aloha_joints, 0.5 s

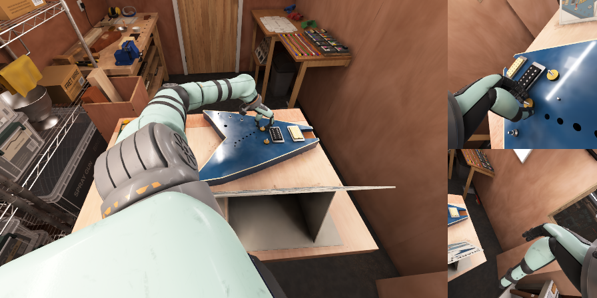R joints 147 42 -86 88 -103 109 -137, 339 38 574, 0 0 -100, 100 0 0, 81, tips 13 -10 103, 18 89 104, 3 90 105. L joints 25 70 -31 65 122 -60 -36, 469 509 59, -1 0 -100, -84 54 1, 18, tips 13 -24 104, 20 -55 105, 5 -54 106. Torso joints 435. Base. Head 60 49. Camera 31 71 605, 32 57 -75, 87 -50 0
[0.432, 1.216, -0.539, 1.140, 2.125, -1.054, -0.625, 0.22, 0.013, -0.024, 0.104, 0.020, -0.055, 0.105, 0.005, -0.054, 0.106, 2.565, 0.725, -1.496, 1.541, -1.791, 1.898, -2.399, 1.00, 0.013, -0.010, 0.103, 0.018, 0.089, 0.104, 0.003, 0.090, 0.105, 0.435, 0.000, 0.000, 0.000, 1.052, 0.850]

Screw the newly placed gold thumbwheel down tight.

[0.398, 1.343, -0.706, 1.529, 1.161, -0.842, 0.988, 0.29, 0.014, -0.022, 0.105, 0.020, -0.056, 0.105, 0.005, -0.057, 0.106, 2.564, 0.723, -1.497, 1.539, -1.792, 1.897, -2.399, 1.00, 0.013, -0.010, 0.103, 0.018, 0.089, 0.104, 0.003, 0.090, 0.105, 0.435, 0.000, 0.000, 0.000, 1.049, 0.849]
